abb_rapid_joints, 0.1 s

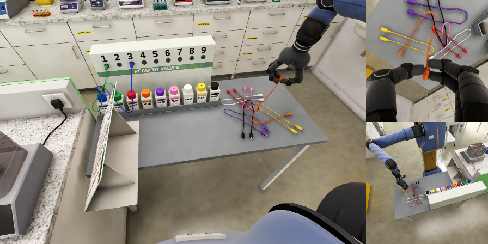R joints 120 77 -118 108 -83 -2 80, 662 -627 1005, 16 -6 -98, 77 64 8, 5, tips 0 -16 157, 15 10 160, -15 14 159. Torso joints 698. Base. Camera 129 -29 1509, 62 -16 -77, -25 -97 -1
MoveAbsJ [119.8,77.4,-117.9,108.4,-83.0,-1.8,80.4], vmax, fine, tool0;
g_MoveTo 4.9;
Set_thumb [0.0,-15.6,157.1];
Set_index [15.2,9.7,159.9];
Set_middle [-15.2,14.0,159.5];
Set_torso [698.1];
Set_base [0.0,0.0,0.0];

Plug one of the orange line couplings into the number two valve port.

MoveAbsJ [121.8,78.6,-114.9,112.6,-84.2,-1.6,76.1], vmax, fine, tool0;
g_MoveTo 0.0;
Set_thumb [0.0,-5.8,151.4];
Set_index [15.2,1.3,154.8];
Set_middle [-15.2,5.5,154.9];
